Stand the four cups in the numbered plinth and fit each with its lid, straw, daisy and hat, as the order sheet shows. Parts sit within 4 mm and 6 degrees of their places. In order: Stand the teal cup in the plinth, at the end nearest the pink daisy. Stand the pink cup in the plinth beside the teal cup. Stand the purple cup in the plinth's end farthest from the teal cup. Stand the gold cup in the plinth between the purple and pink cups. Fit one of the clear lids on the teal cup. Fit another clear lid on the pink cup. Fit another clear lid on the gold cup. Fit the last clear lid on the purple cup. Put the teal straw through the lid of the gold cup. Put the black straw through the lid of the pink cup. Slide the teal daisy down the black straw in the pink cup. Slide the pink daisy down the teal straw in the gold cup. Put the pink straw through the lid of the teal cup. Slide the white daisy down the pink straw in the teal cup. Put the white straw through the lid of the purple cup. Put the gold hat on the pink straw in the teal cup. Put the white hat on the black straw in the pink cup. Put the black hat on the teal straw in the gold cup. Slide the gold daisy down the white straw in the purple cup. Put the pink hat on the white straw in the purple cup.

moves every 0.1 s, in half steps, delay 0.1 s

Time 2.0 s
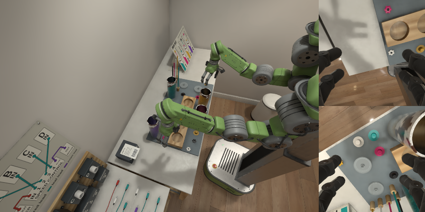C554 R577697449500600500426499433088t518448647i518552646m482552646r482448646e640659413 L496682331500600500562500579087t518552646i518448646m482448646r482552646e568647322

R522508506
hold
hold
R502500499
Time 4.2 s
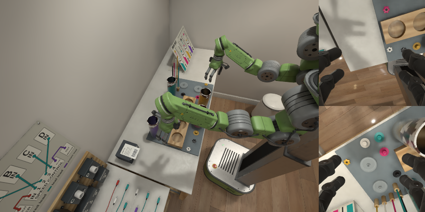C554 R581690450500600500426500433088t518448647i518552646m482552646r482448646e643651411 L497673331500600500562500579087t518552646i518448646m482448646r482552646e569638322

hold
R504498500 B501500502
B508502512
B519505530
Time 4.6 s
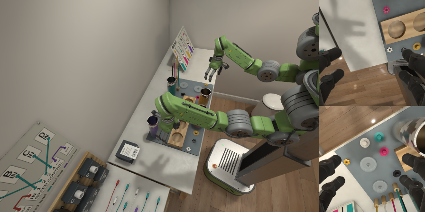C554 R581690450500600500426500433088t518448647i518552646m482552646r482448646e643651411 L497673331500600500562500579087t518552646i518448646m482448646r482552646e569638322

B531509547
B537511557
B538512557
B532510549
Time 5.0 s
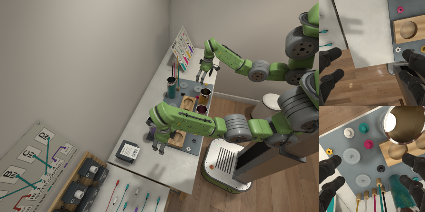C554 R559689444499600500434500425088t518448647i518552646m482552646r482448646e624651413 L490672316499600500552501585087t518552646i518448646m482448646r482552646e561638315

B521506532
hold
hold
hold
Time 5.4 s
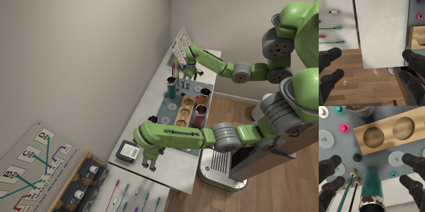C554 R537690436501600500442501418088t518448647i518552646m482552646r482448646e609651412 L481674302500600500543499590088t518552646i518448646m482448646r482552646e556637308

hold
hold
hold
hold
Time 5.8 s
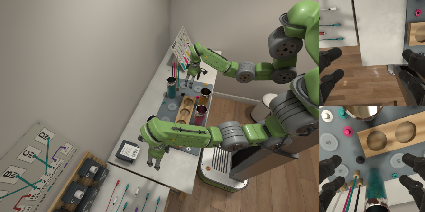C554 R541689437500600500442500418088t518448647i518552646m482552646r482448646e609651412 L485672303499600500543500590088t518552646i518448646m482448646r482552646e556638309

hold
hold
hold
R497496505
